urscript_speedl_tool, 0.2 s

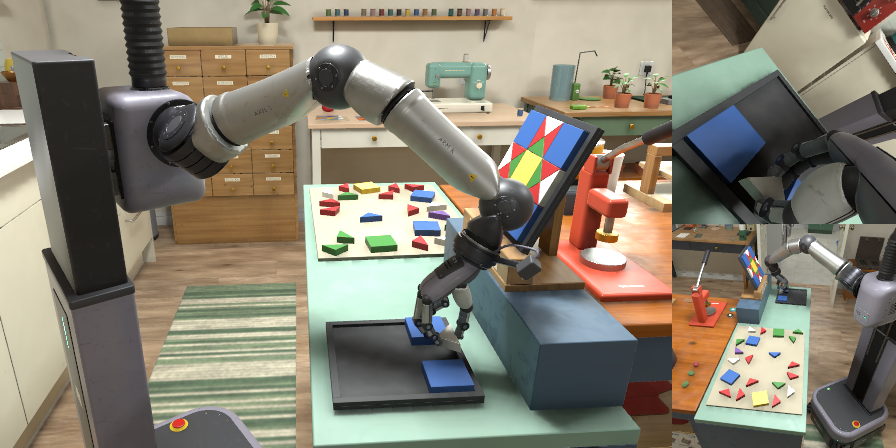R 156 422 663, 15 99 1, -99 15 -5, 18, tips 13 23 105, 20 53 105, 5 54 105, -8 36 47. Base. Camera 1269, 0 36 93, 100 0 0

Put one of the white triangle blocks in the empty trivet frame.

speedl(in_tool([-0.004, 0.002, 0.019, 0.00, 0.00, -0.02]), a=5)
rq_move(245)
set_thumb([0.000, 0.000, 0.000])
set_index([0.000, 0.000, 0.000])
set_middle([0.000, 0.000, 0.000])
set_ring([0.000, 0.000, 0.000])
set_base([0.000, 0.000, 0.00])
